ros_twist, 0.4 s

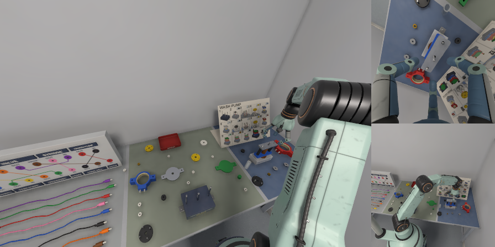R 354 -440 194, -1 0 -100, 100 -2 -1, 65, tips 0 -41 147, 35 20 147, -35 20 147. Base. Camera 52 184 700, 73 -25 -64, -32 -95 0

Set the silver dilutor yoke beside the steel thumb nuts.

twist: {linear: {x: 0.016, y: 0.017, z: -0.080}, angular: {x: 0.01, y: 0.00, z: 0.03}}
gripper: {position: 0.065}
thumb: {thumb_x: 0.000, thumb_y: 0.000, thumb_z: 0.000}
index: {index_x: 0.000, index_y: 0.000, index_z: 0.000}
middle: {middle_x: 0.000, middle_y: 0.000, middle_z: 0.000}
cmd_vel: {linear: {x: 0.000, y: 0.000}, angular: {z: 0.000}}
